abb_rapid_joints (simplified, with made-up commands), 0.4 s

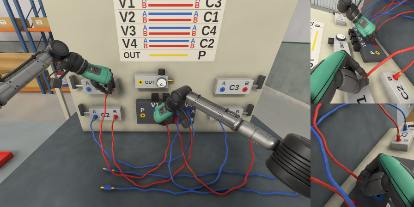R joints 80 20 -69 68 68 -65 -64, 659 -51 120, 56 -27 -78, -1 94 -34, 0, tips 16 38 125, 17 54 126, 6 44 70, -10 40 62, -21 40 55. L joints 88 39 -54 65 95 -74 -80, 660 205 286, 56 0 -83, 1 100 1, 0, tips 16 -36 124, 17 -52 126, 6 -43 69, -10 -40 61, -21 -40 55. Torso joints 268. Base. Head 0 22. Camera 129 0 501, 89 0 -46, 0 -100 0
T_ROB_R: MoveAbsJ [80.1,20.4,-68.6,67.9,67.5,-64.7,-63.8], v10, fine, tool0;
T_ROB_R: g_MoveTo 0.0;
T_ROB_R: Set_thumb [15.9,37.5,124.5];
T_ROB_R: Set_index [16.9,53.9,126.2];
T_ROB_R: Set_middle [6.2,44.0,69.5];
T_ROB_R: Set_ring [-9.6,40.1,61.7];
T_ROB_R: Set_little [-20.7,39.7,55.3];
T_ROB_L: MoveAbsJ [87.9,38.9,-53.6,65.4,95.4,-74.3,-79.6], v10, fine, tool0;
T_ROB_L: g_MoveTo 0.0;
T_ROB_L: Set_thumb [16.0,-35.9,124.1];
T_ROB_L: Set_index [17.0,-52.3,125.9];
T_ROB_L: Set_middle [6.3,-43.5,68.6];
T_ROB_L: Set_ring [-9.7,-40.1,61.0];
T_ROB_L: Set_little [-20.8,-39.9,55.1];
Set_torso [267.5];
Set_base [0.0,0.0,0.0];
Set_head [0.1,22.0];

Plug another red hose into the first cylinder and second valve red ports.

T_ROB_R: MoveAbsJ [80.4,20.1,-68.3,66.4,67.4,-64.2,-64.8], v20, fine, tool0;
T_ROB_R: g_MoveTo 0.3;
T_ROB_R: Set_thumb [20.4,74.7,104.8];
T_ROB_R: Set_index [24.5,16.1,103.3];
T_ROB_R: Set_middle [6.2,44.1,65.6];
T_ROB_R: Set_ring [-9.5,41.0,57.3];
T_ROB_R: Set_little [-20.5,39.9,52.4];
T_ROB_L: MoveAbsJ [88.3,38.0,-53.7,63.5,95.0,-74.0,-80.6], v20, fine, tool0;
T_ROB_L: Set_thumb [19.4,-72.7,105.4];
T_ROB_L: Set_index [25.1,-13.3,101.9];
T_ROB_L: Set_middle [6.3,-43.5,64.7];
T_ROB_L: Set_ring [-9.6,-41.1,57.4];
T_ROB_L: Set_little [-21.1,-41.0,52.4];
Set_base [0.2,0.0,0.0];
